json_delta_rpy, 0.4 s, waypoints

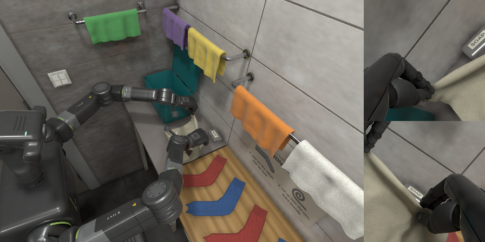R 682 73 916, 37 21 -90, 90 14 40, 0, tips 16 42 124, 20 55 125, 4 51 124, -13 48 122, -28 50 110. L 729 245 939, 27 12 -95, -95 20 -25, 0, tips 13 -45 125, 23 -47 125, 5 -52 128, -13 -47 122, -27 -49 109. Base. Camera 310 -476 1755, 30 61 -73, 90 -44 0

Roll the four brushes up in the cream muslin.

{"right": {"position": {"x": 16.9, "y": -0.5, "z": -26.7}, "rotation": {"roll": 0.1, "pitch": -0.2, "yaw": 0.0}, "thumb": {"thumb_x": 1.3, "thumb_y": 17.6, "thumb_z": -7.3}, "index": {"index_x": -0.6, "index_y": -11.2, "index_z": -4.3}, "middle": {"middle_x": 0.3, "middle_y": -3.4, "middle_z": -1.6}, "ring": {"ring_x": 0.0, "ring_y": 0.5, "ring_z": 0.0}, "little": {"little_x": 0.1, "little_y": 0.0, "little_z": 0.0}}, "left": {"position": {"x": 21.5, "y": 0.4, "z": -39.5}, "rotation": {"roll": 0.0, "pitch": -1.8, "yaw": -0.4}, "thumb": {"thumb_x": 4.1, "thumb_y": -22.2, "thumb_z": -9.2}, "index": {"index_x": -2.9, "index_y": 11.3, "index_z": -4.8}, "middle": {"middle_x": -0.2, "middle_y": 10.9, "middle_z": -5.5}, "ring": {"ring_x": 0.0, "ring_y": -0.3, "ring_z": 0.0}, "little": {"little_x": 0.1, "little_y": -0.8, "little_z": 0.0}}}
